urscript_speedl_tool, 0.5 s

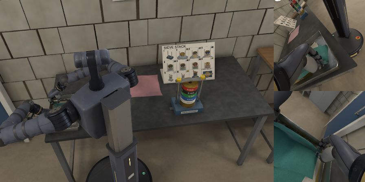R -635 1284 1238, -2 100 0, -99 -2 -13, 9, tips 16 37 123, 23 60 125, 6 60 124, -10 40 61, -21 39 56. L -603 1284 1039, 2 100 0, -99 2 -14, 0, tips 15 -28 123, 20 -44 123, 5 -42 123, -10 -43 56, -22 -42 51. Base. Camera 1324, -2 69 72, 100 3 0

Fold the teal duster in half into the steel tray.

speedl(in_tool([0.000, -0.005, 0.000, 0.00, 0.00, 0.00]), a=5) # right
rq_move(195) # right
set_thumb([0.001, -0.001, 0.000]) # right
set_index([0.000, 0.000, 0.000]) # right
set_middle([-0.001, 0.000, 0.001]) # right
set_ring([0.000, 0.001, 0.002]) # right
set_little([0.000, 0.001, 0.002]) # right
speedl(in_tool([0.000, 0.000, 0.000, 0.00, 0.00, 0.00]), a=5) # left
rq_move(255) # left
set_thumb([0.000, 0.000, 0.000]) # left
set_index([0.000, 0.000, 0.000]) # left
set_middle([0.000, 0.000, 0.000]) # left
set_ring([0.000, 0.000, 0.000]) # left
set_little([0.000, 0.000, 0.000]) # left
set_base([0.000, 0.000, 0.000])
